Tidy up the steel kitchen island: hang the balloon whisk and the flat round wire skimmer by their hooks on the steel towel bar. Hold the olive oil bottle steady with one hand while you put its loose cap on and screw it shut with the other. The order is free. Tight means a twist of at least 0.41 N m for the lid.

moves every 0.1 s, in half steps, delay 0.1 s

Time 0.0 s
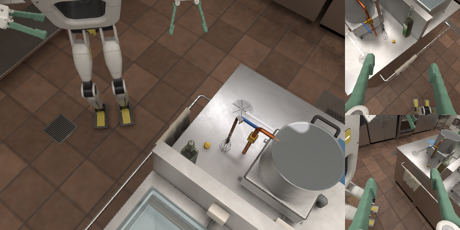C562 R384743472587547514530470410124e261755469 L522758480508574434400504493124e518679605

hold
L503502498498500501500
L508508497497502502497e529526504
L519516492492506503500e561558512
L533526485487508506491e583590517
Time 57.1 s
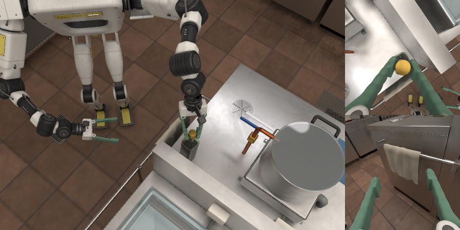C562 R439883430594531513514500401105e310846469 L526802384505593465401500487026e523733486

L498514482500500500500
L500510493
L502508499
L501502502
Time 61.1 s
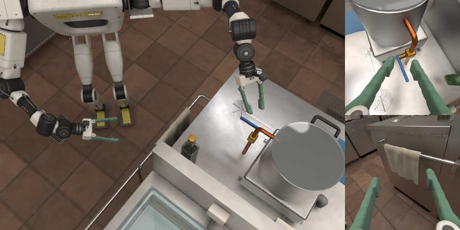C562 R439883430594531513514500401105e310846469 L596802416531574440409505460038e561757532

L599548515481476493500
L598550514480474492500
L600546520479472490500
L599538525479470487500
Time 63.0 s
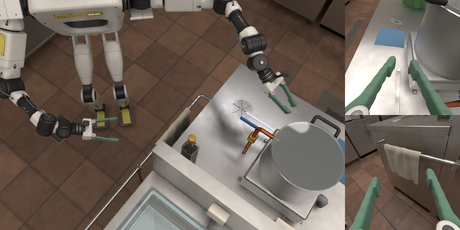C562 R439883430594531513514500401105e310846469 L639818427564550441432500427032e566773545

hold
R500504500 L498506501
R501516502503500501500e493506493 L498516501e500520500
R499530503e488518489 L500530500e502540499
R498542501e486530490 L501544502503500501500e502554499
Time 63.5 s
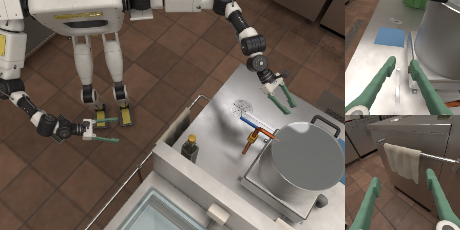C562 R439886431594531513514501401105e309846468 L638821427564550441432500427032e566775545

R500546500e489534491 L502550499e503556501
R501550502e492536491 L500552500e501556502
R500548500e493538493 L500548500e502552503
R500542500e493538493 L500542500e501548502
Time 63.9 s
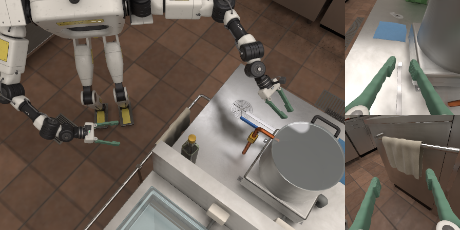C562 R439896431594531513514501401105e307854466 L639832427564551442432501427032e566787545

R499540498e493538493 L500540500e501546502
R499544498e496538493 L500542500e501546502
R500544500e496538493 L500542500e501546502
R502540499e494538494 L500540500e501546502
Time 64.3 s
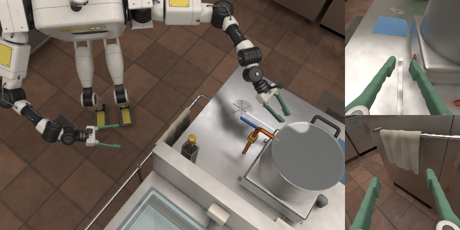C562 R439906431594531513514501401105e306862464 L639841427564550442432501427032e566797545

R500538500e493538493 L502540499e501544502
R500542500e493538493 L500542500e501544502
R500542500e494538492 L499540498e501546502
R501538497e494536492 L500540500499500498500e501546502
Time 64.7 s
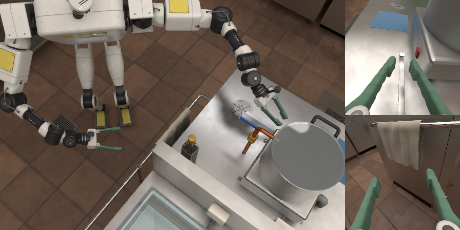C562 R439915431594531513514501401105e305870462 L639850427564550442432501427032e566807545

R499530498e491534489 L502530499e502542503
R500518500e491522489 L500516500e501530502
R499504498497500499500e494506494 Le501514502
Re499496498
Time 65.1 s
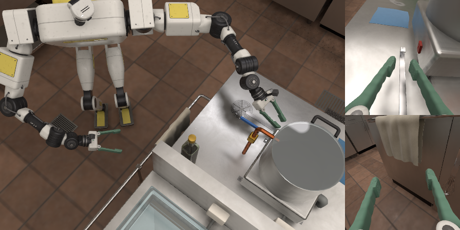C562 R439920430594531513514501401105e303877460 L639855427564550441432501427032e567815545

R501502502500500500500 L500500500
hold
hold
L503504498
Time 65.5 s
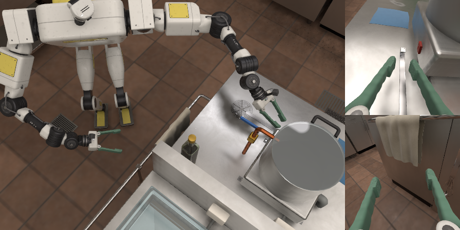C562 R439920430594531513514500401105e303876460 L639855427564550441432501427032e567815546

L509506492
L516512484
L525518476
L530522470498500501500
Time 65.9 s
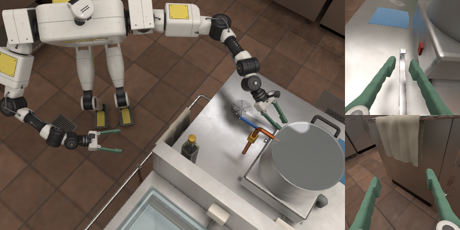C562 R439920430594531513514500401105e303876460 L641856424564550441432501427032e567817543

L534524468
L535524467500502500500
L535524467
L532524469500500500500
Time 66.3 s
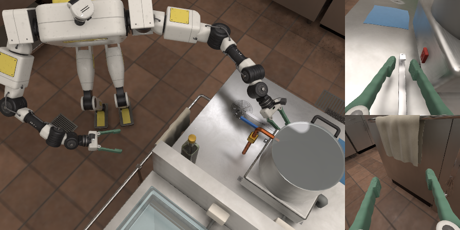C562 R439920430594531513514500401105e303876460 L649861417563550440431500428032e565822533

L529522471
L525520476
L521518481
L518514483
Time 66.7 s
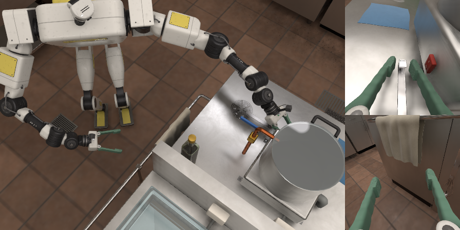C562 R439920430594531513514500401105e303876460 L655866412562550440431500428032e562825521

L513514487
L509510492
L507506496
hold
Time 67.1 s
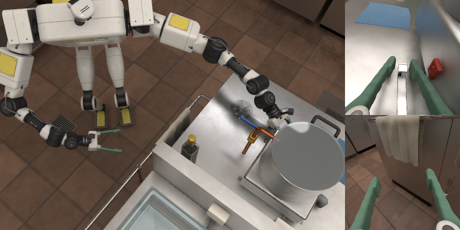C562 R439920430594531513514500401105e303876460 L657868409563550440431500427032e560826514

hold
L502504499500500500468
hold
hold
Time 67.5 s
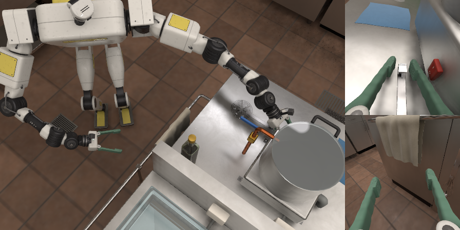C562 R439920430594531513514500401105e303876460 L657868409563550441431500427029e559826513

hold
hold
hold
hold
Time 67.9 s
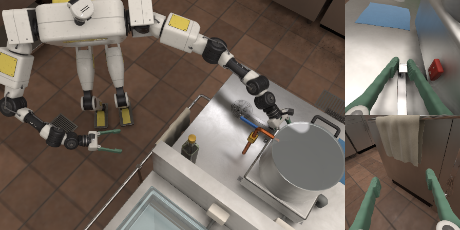C562 R439920430594531513514500401105e303876460 L658868409563550441431500427017e559826513

hold
L500496500
L498488501498502501500
L497470502497504499500
L493454504499506498500
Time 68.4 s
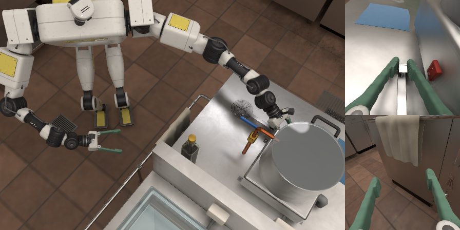C562 R439920430594531513514500401105e303876460 L657867409562550440431500428017e560826514

L490440507499506498500
L486432512497506499500
L478424517496508498500
L471418522498510497500
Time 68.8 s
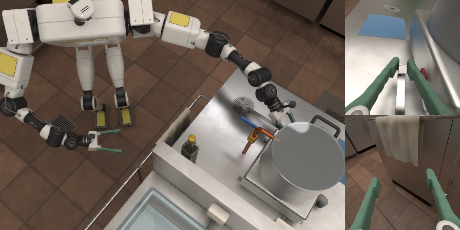C562 R439920430594531513514500401105e303876460 L655854411561547436428499431017e562822520

L466414525498510497500
L463412527497510499500
L460414529497510499500
L456418532496510498500
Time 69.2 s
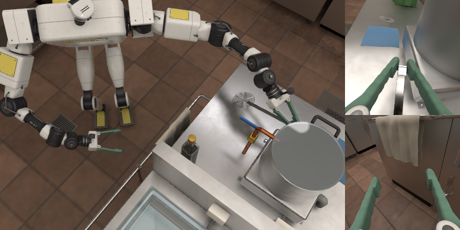C562 R439920430594531513514500401105e303876460 L647835416558544431424500435017e565817532

L451420535496510498500
L449424539496510498500
L447426540496512498500
L443430541496512498500
